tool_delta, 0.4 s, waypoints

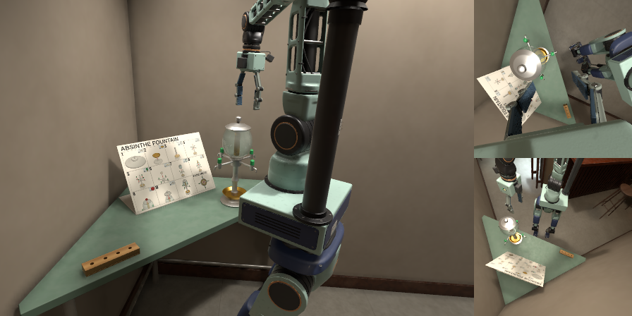R 50 178 1089, -1 100 1, 64 1 -77, 90. Base. Camera 658, 2 35 94, 100 -5 0

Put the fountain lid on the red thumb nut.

R498503500500500500500 B500500500
